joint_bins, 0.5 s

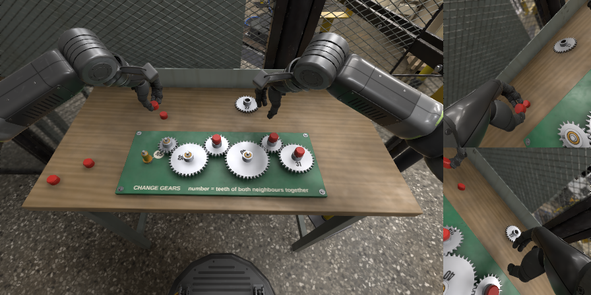R joints 74 41 -63 109 54 -80 43, 520 -126 89, -1 0 -100, 95 31 -1, 34, tips 15 22 124, 24 71 125, 6 72 125, -10 41 63, -22 40 57. L joints 74 49 -63 106 58 -75 39, 539 195 92, 1 0 -100, -97 25 -1, 16, tips 15 -31 124, 24 -61 125, 6 -62 125, -10 -42 56, -22 -42 51. Torso joints 264. Base. Head 0 50. Camera 101 0 481, 59 0 -81, 0 -100 0

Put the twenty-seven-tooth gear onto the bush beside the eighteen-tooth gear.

141 92 122 49 137 155 79 95 128 128 128 128 128 128 128 128 128 128 128 128 128 128 130 127 118 119 195 112 94 185 3 128 128 128 128 128 128 128 128 128 128 128 128 128 128 128 128 128 128 128 128 128
